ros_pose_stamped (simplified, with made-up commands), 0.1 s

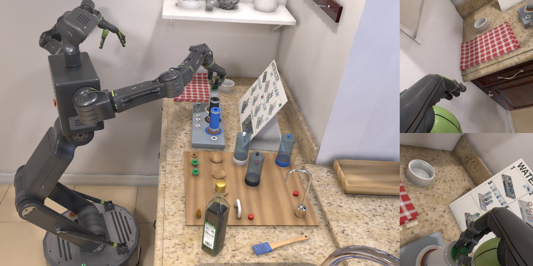R 662 -7 170, 0 -1 -100, 99 16 0, 5, tips 15 35 124, 24 54 125, 6 56 125, -10 43 56, -22 42 51. L 259 404 251, 0 -1 -100, -100 0 0, 96, tips 15 12 123, 21 -106 124, 4 -106 125, -13 -107 122, -28 -104 102. Base. Camera -108 -1471 1022, 36 74 -57, 92 -39 7
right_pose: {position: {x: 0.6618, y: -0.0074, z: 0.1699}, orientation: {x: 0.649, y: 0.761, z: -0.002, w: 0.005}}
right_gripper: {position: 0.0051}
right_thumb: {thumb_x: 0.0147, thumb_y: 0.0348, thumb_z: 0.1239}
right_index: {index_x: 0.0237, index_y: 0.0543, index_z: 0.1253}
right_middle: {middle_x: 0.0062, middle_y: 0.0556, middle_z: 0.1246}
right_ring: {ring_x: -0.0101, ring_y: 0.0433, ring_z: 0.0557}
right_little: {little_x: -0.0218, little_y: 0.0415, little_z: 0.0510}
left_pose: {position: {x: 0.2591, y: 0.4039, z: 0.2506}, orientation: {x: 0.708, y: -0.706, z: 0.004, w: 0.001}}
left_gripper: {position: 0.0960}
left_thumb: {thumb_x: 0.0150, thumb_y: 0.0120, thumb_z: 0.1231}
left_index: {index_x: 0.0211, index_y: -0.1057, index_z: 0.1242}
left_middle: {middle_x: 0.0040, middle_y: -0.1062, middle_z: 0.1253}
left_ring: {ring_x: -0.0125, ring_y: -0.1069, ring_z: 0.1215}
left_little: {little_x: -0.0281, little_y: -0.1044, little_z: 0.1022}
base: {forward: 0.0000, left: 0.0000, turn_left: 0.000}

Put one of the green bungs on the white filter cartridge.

right_pose: {position: {x: 0.6610, y: -0.0081, z: 0.1572}, orientation: {x: 0.650, y: 0.760, z: -0.006, w: 0.002}}
right_gripper: {position: 0.0000}
right_thumb: {thumb_x: 0.0169, thumb_y: 0.0476, thumb_z: 0.1197}
right_index: {index_x: 0.0219, index_y: 0.0470, index_z: 0.1225}
right_middle: {middle_x: 0.0056, middle_y: 0.0491, middle_z: 0.1220}
right_ring: {ring_x: -0.0102, ring_y: 0.0436, ring_z: 0.0555}
right_little: {little_x: -0.0214, little_y: 0.0415, little_z: 0.0510}
left_pose: {position: {x: 0.2593, y: 0.4042, z: 0.2505}, orientation: {x: 0.708, y: -0.706, z: 0.004, w: 0.002}}
